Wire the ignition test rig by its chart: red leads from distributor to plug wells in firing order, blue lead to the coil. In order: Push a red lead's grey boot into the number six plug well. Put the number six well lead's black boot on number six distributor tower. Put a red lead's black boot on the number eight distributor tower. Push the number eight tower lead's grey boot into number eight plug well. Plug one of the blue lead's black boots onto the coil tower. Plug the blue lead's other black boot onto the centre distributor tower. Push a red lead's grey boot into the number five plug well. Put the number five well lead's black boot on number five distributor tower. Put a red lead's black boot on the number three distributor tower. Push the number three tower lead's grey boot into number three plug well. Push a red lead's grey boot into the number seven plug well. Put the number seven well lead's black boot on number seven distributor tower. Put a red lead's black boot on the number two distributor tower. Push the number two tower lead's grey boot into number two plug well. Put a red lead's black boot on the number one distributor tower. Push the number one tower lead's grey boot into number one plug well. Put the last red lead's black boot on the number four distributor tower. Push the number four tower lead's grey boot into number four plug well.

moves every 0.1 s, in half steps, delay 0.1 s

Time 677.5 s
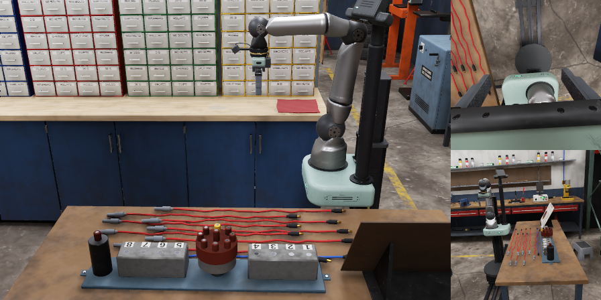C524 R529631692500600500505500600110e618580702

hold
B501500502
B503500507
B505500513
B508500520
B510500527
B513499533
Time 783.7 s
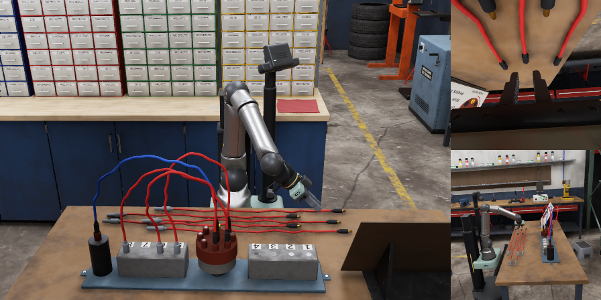C524 R577712606571570495507500600022e508633687

R519514497
R532526498
R541534496
R544540497
R539542497
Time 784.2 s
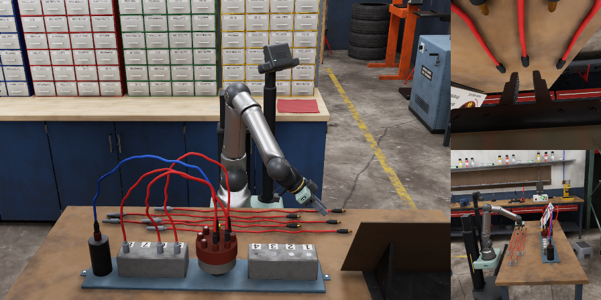C524 R584717606571570495507500600022e509634682

R526536499
R514530500
R507520500
R502512499
hold
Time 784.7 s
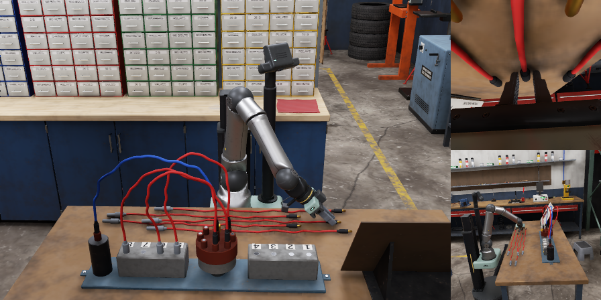C524 R591726605571570495507500600022e511635675

R498504501
hold
R498504501499500503479
hold
hold
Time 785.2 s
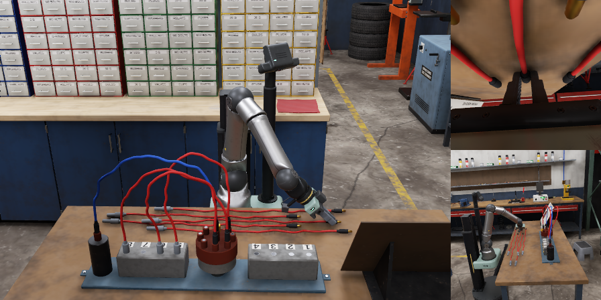C524 R591726606571570494507501600014e511635675

hold
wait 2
R499496498
R498486497
R496468498
R489456495499496503500
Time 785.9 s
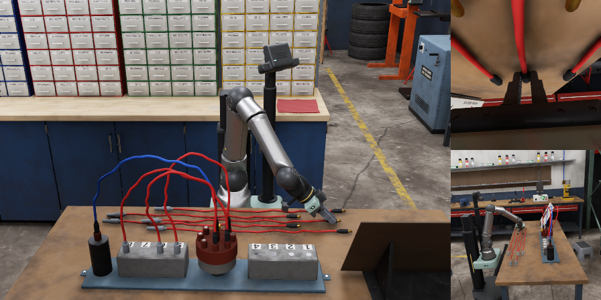C524 R590724605571571495507500600013e511635675

R472448487495488511500
R449446479492478520500
R424450467489468529500
R406456457487460538500
R391458450485454542500
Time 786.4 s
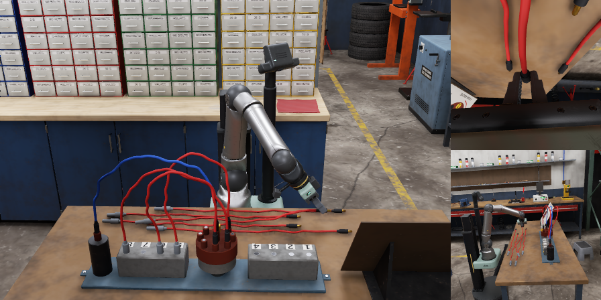C524 R577710599558582501487508599013e510634679

R388458448484452544500
R386458446484452544500
R385458445484452544500
R384458443480452542500
R386460442476452540500
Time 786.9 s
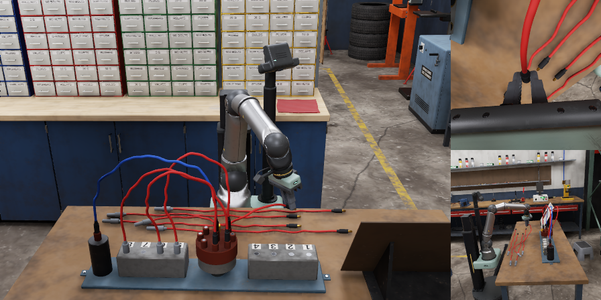C524 R546698585519598504442507581013e509636670

R386460439471452536500
R387464434467452530500
R389466433462454523500
R391468431456452518500
R392466433455450516500
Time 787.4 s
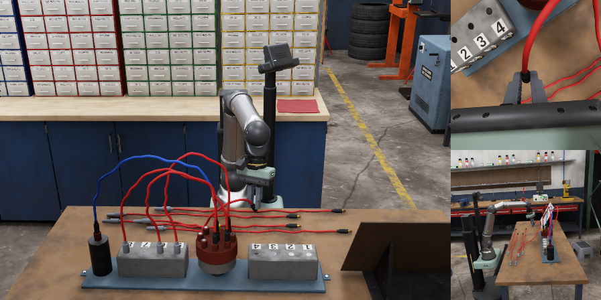C524 R516688567495597477412507546013e506636670

R392466433454450514500
R396468433454452514500
R401468432456454513500
R416476433462460511500
R434486434468468510500
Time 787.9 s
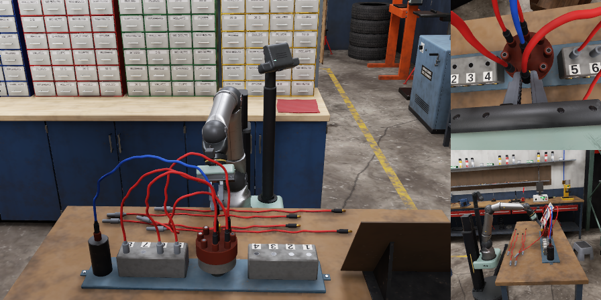C524 R488679549504580439400505501013e501635675

R461500435478478507500
R480512439486488505500
R495518446
R503516454
R506514467
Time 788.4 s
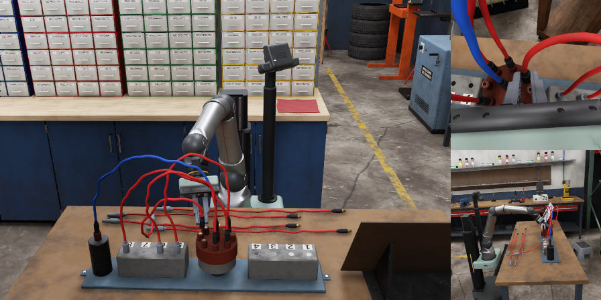C524 R480681533510571430401500486014e494639664

R504508481
R502504492
R501500497
hold
hold
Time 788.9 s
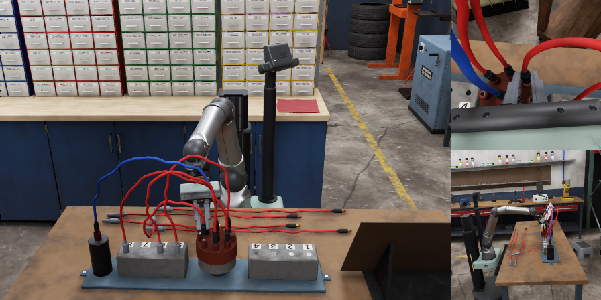C524 R481682529510570430401500486014e494641660

hold
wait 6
R500502500492500498500
R500504500483500497500
R500504500488500496500
R500506500
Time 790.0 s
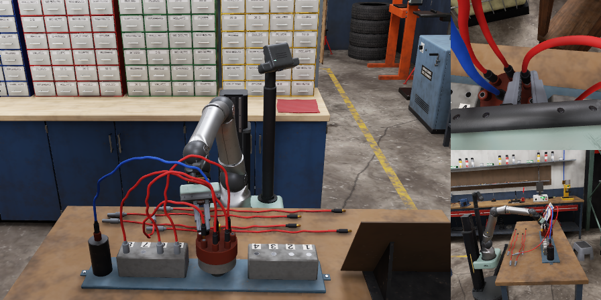C524 R481683529510566425401500486014e493640662

R500512500
R500516500
R500512500
hold
hold
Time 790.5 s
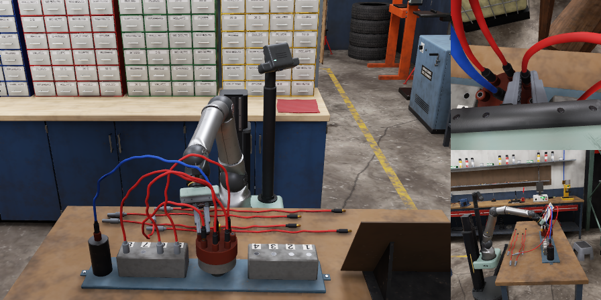C524 R481685529511564424401501486014e493639662

R500516500
R500526500
R500530500
R500532500
hold
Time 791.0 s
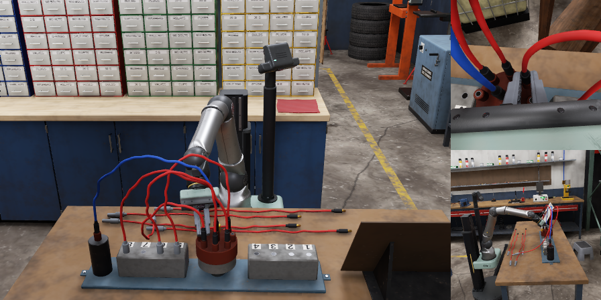C524 R481687529511563423401501487014e493639663

hold
R500524500
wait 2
R500516500
R503508501
R503502501
R503496501503498501500
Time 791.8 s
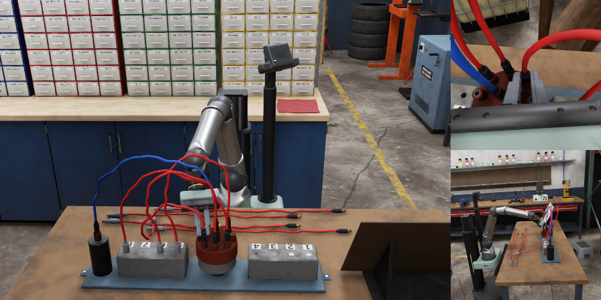C524 R481687529511563423401501487014e493640663

hold
hold
hold
R500500500500500500500
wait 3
R500500500500500500510
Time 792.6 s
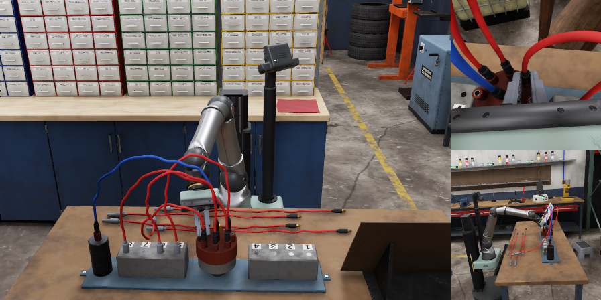C524 R481687529511564424401501486014e493640662

R500500500500500500507
hold
hold
R501496504
R500490510
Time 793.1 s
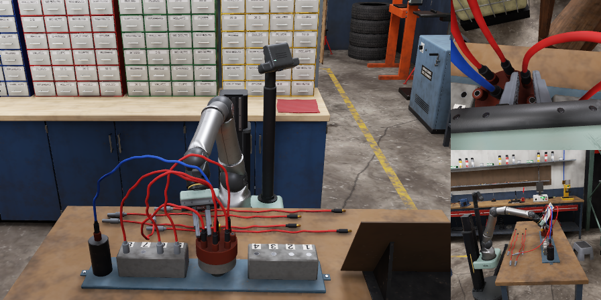C524 R481687529511564424401501486021e493640662

R499480523
R494470538503500501500
R493464558510498500504
R489466580521496503500
R485472599533494506500
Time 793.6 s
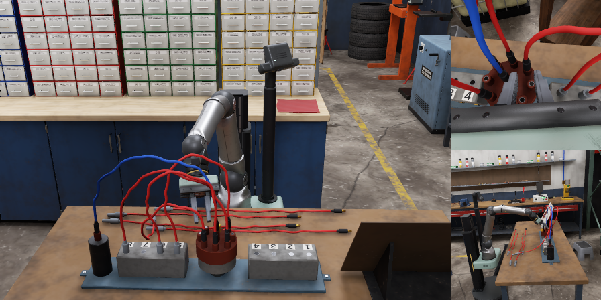C524 R480680540511568428401501485025e495637669

R484482612547492509500
R477498619558490511500
R464516618565488514500
R449536607566488516500
R437556593567488517500
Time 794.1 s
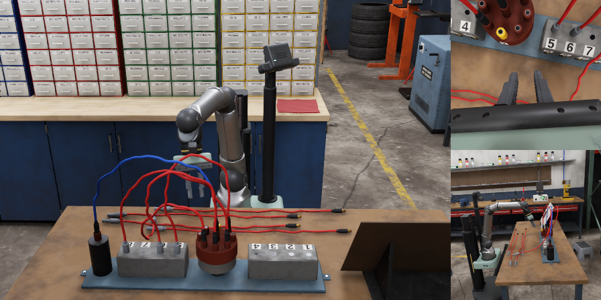C524 R473679571507595469403500476025e497635675

R428570583567488517500
R422576570567488520500
R421576561566488523500
R425572553565488524500
R428568547560488525500
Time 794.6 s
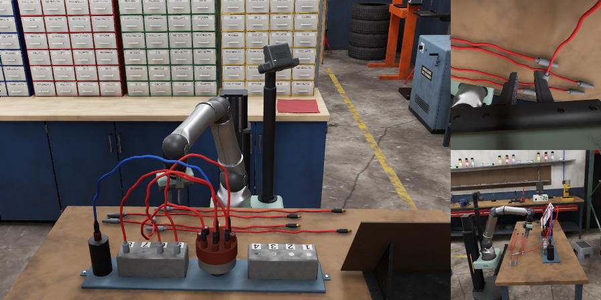C524 R453698591489595528406500466025e490640661

R436560538553490522500
R450548529544492519500
R463532520531494513500
R478520510519496507500
R491510504509498503500
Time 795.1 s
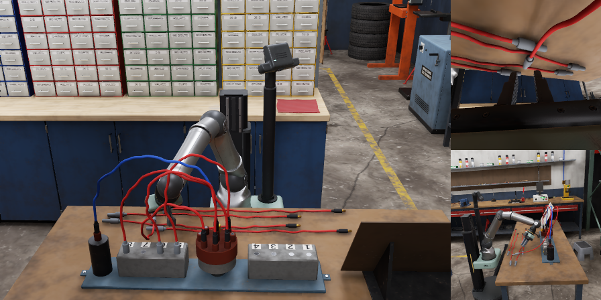C524 R439710599472574561409500459025e486648647

hold
hold
R496504508497506499500
R488510518492516498500
R480520531488526496500
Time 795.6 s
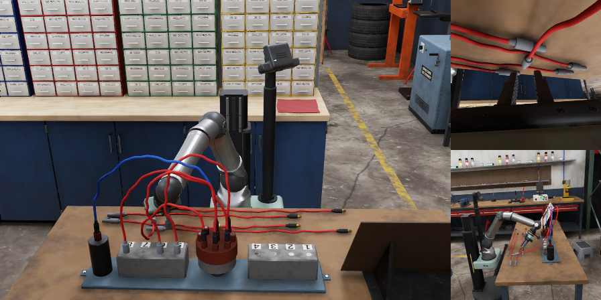C524 R437712601474573563408500461025e486649646

R478528539485530496500
R481536540488526496500
R486540536493518497500
R491538526497508499500
R496532515
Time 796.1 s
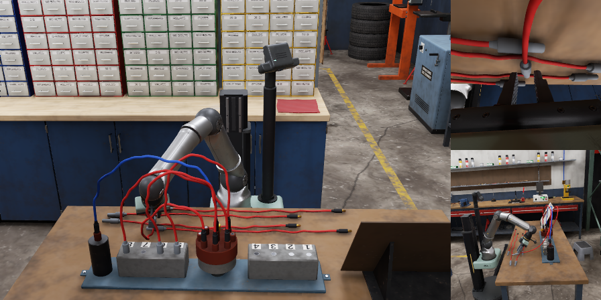C524 R432721610489580559402500482025e482647651

R499524506
R498514501
hold
R500502500500500500476
hold
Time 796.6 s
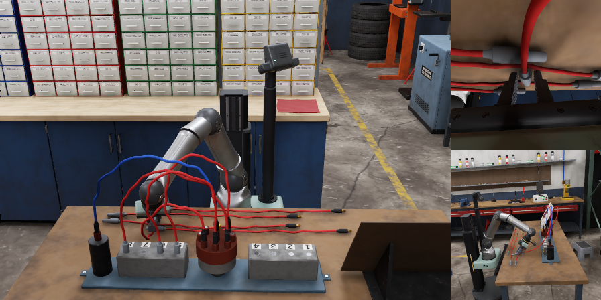C524 R432725612489580559402499482024e481647651

hold
hold
hold
hold
R502492499
R502482499
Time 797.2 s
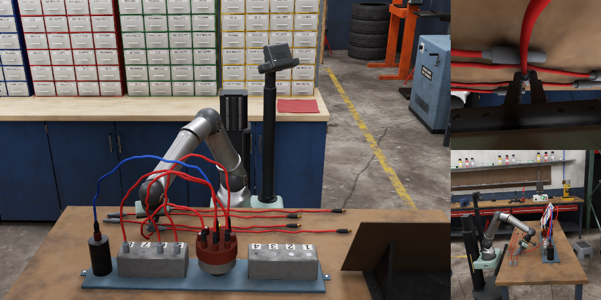C524 R432725612489580559402499482012e481647651

R506468498497502499500
R514456493494504499500
R533450480487508502500
R552452467479514502500
R578458452470522501500
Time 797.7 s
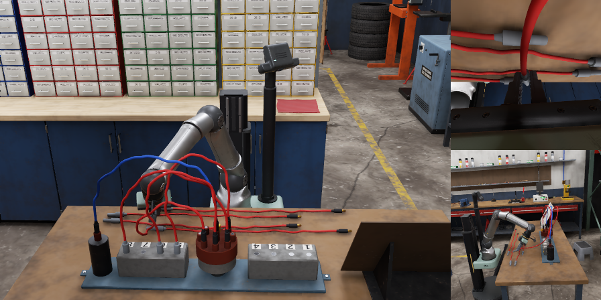C524 R436716609491583555401498486012e484645654

R597464439461526503500
R608466434459528504500
R609468433456530503500
R608468432456530503500
R608466432456530503500
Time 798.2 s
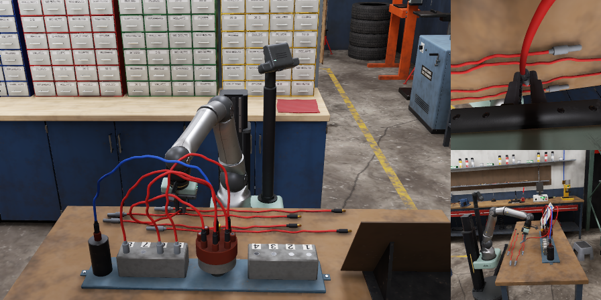C524 R462706593497597525401494511012e494639664

R607470430456530506500
R607470430456530510500
R604474429458528516500
R603474430461528521500
R604474432462530523500
